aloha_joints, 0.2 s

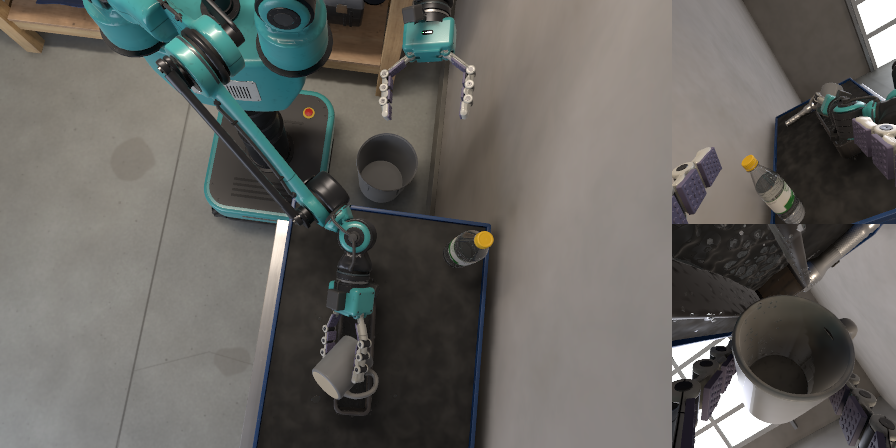R joints -52 74 128 -72 52 126, 707 380 115, 97 2 -25, 17 68 71, 75. L joints 93 -2 148 82 90 72, 270 457 323, 99 6 -14, 1 -95 -31, 116. Torso joints 296. Camera 616 357 1067, -19 -3 -98, -14 99 0
[1.628, -0.037, 2.576, 1.432, 1.571, 1.251, 1.00, -0.910, 1.286, 2.232, -1.252, 0.913, 2.205, 0.65, 0.296]

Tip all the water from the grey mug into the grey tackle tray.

[1.629, -0.037, 2.576, 1.432, 1.572, 1.251, 1.00, -0.909, 1.277, 2.226, -1.234, 0.915, 2.209, 0.57, 0.296]
